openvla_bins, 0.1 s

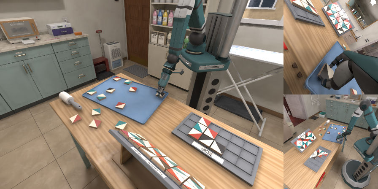R 125 -8 918, -14 75 65, -51 50 -70, 26, tips 15 18 124, 16 74 125, 6 44 69. Base. Camera 554, -1 -82 -58

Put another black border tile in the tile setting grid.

136 133 115 128 121 123 30 128 125 129 127 131 129 128 128 127 128 128 128
